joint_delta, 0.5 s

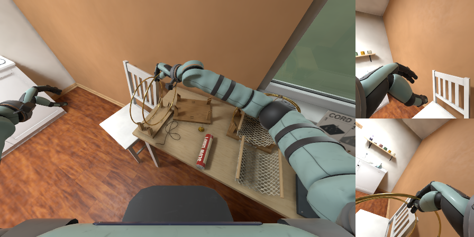R joints 67 28 -54 87 52 -40 56, 571 98 1120, 23 54 -81, 72 47 52, 0, tips 12 51 98, 18 35 103, 4 32 100. L joints -7 49 29 125 62 -64 72, 440 442 1130, 62 -35 -70, -74 -56 -37, 44, tips 12 -11 105, 18 -68 105, 3 -67 106. Torso joints 334. Base. Head 0 50. Camera 92 2 1456, 61 0 -80, 0 -100 0

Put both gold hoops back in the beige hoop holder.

R528455470403526557437500t503509494i498491495m500499500 L500500500501500500500501t501501500i500500501m500501500 B500500500
